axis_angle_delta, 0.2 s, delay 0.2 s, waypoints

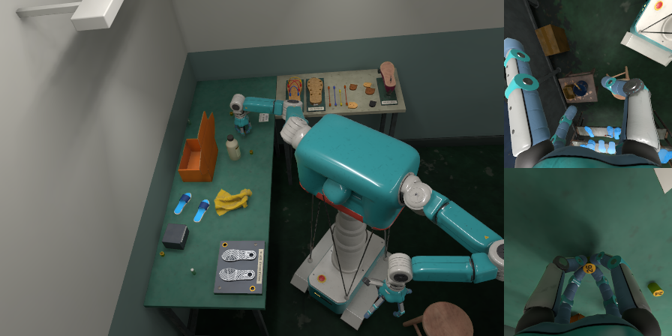R -98 -735 25, 1 -1 -100, 80 60 0, 13, tips 0 -11 123, 13 0 124, 0 15 123, -13 0 123. L 360 349 187, 18 4 -98, -35 -93 -10, 56, tips 0 35 123, 96 0 109, 0 -35 123, -93 0 111. Base. Camera 916 466 1598, -41 -49 -77, -64 76 -14

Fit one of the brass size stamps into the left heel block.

right position: 0.4 2.9 2.7; rotation: 0.11 -0.99 0.11 0.7; gripper: 0.1; thumb: 0.0 1.4 -0.8; index: -2.1 0.0 -1.2; middle: 0.1 -2.2 -1.2; ring: 1.8 0.0 -1.1
left position: 0.0 0.0 0.0; rotation: -0.25 -0.96 0.11 0.1; gripper: 5.5; index: 0.0 0.0 0.1; middle: 0.0 0.0 0.0; ring: -0.3 0.0 -0.3
base: 0.0 0.0 0.0
